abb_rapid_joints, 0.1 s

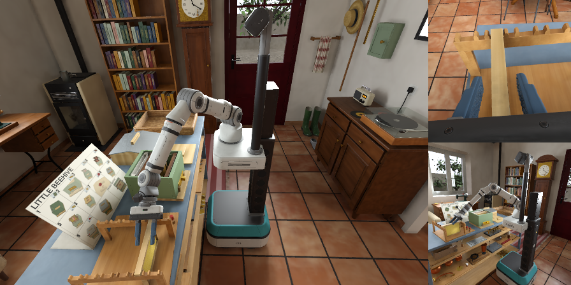R joints -57 53 81 95 30 60, 392 713 964, -6 82 -58, 100 7 0, 42. Torso joints 545. Base. Camera 105 1107 1647, 5 -83 -55, -100 -3 -4
MoveAbsJ [-57.0,53.1,81.4,95.5,29.7,60.0], vmax, fine, tool0;
g_MoveTo 41.9;
Set_torso [545.0];
Set_base [0.0,0.0,0.0];

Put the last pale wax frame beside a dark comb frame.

MoveAbsJ [-57.1,53.0,81.7,96.2,29.3,59.6], vmax, fine, tool0;
g_MoveTo 1.9;
